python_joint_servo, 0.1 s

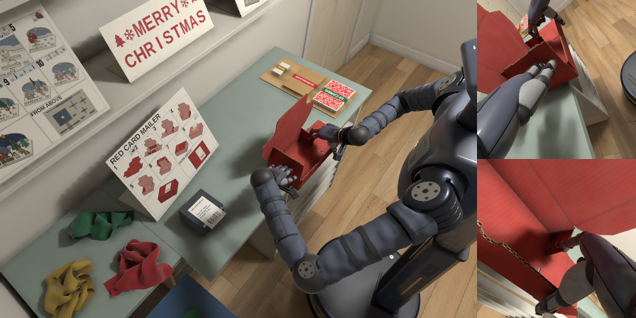R joints 24 38 -66 125 -10 -101 68, 416 -178 902, 8 -28 -96, 98 -15 12, 96, tips 15 -11 123, 24 104 125, 5 105 125, -10 40 66, -21 39 60. L joints 52 47 -64 97 93 -65 -54, 479 150 948, 0 1 -100, 2 100 1, 29, tips 55 -104 74, 27 -143 97, 4 -152 104, -17 -142 101, -39 -121 88. Torso joints 798. Base. Camera 269 816 2033, 29 -53 -79, -88 -48 0
right.servo_j([0.421, 0.657, -1.151, 2.182, -0.171, -1.764, 1.189])
right.gripper.move(0.096)
right.move_thumb(0.015, -0.011, 0.123)
right.move_index(0.024, 0.104, 0.125)
right.move_middle(0.005, 0.105, 0.125)
right.move_ring(-0.010, 0.040, 0.066)
right.move_little(-0.021, 0.039, 0.060)
left.servo_j([0.900, 0.826, -1.119, 1.696, 1.631, -1.137, -0.942])
left.gripper.move(0.029)
left.move_thumb(0.055, -0.104, 0.074)
left.move_index(0.027, -0.143, 0.097)
left.move_middle(0.004, -0.152, 0.104)
left.move_ring(-0.017, -0.142, 0.101)
left.move_little(-0.039, -0.121, 0.088)
torso.move(0.798)
base.move(0.000, 0.000, 0.000)

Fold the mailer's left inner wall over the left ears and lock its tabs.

right.servo_j([0.424, 0.654, -1.152, 2.174, -0.153, -1.765, 1.177])
right.gripper.move(0.086)
right.move_index(0.017, 0.100, 0.125)
right.move_middle(0.015, 0.104, 0.125)
right.move_ring(-0.010, 0.041, 0.066)
left.servo_j([0.898, 0.824, -1.117, 1.692, 1.635, -1.136, -0.946])
left.gripper.move(0.030)
left.move_thumb(0.056, -0.104, 0.074)
left.move_middle(0.004, -0.155, 0.101)
left.move_ring(-0.017, -0.144, 0.099)
left.move_little(-0.039, -0.121, 0.087)
